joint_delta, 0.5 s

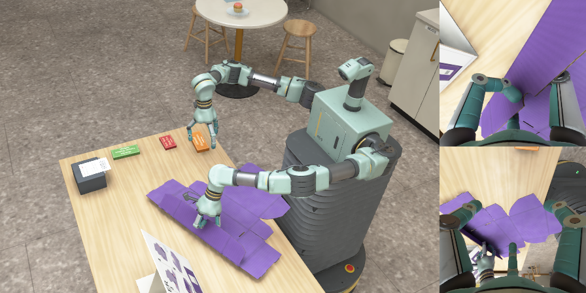R joints 97 46 -78 90 -121 124 34, 525 -251 971, 0 17 -98, -87 49 9, 115, tips 0 -65 147, 57 33 147, -57 33 146. L joints 99 6 -115 59 -116 81 -65, 695 79 844, 36 15 -92, -8 -98 -19, 20, tips 0 21 136, -4 1 103, -25 -12 147. Torso joints 256. Base. Camera 1102 959 2127, -35 -66 -67, -90 44 4

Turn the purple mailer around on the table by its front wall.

R500500500500500500500501t500500501i500500500m500500500 L507507518600492429421499t500494497i495504496m504496500
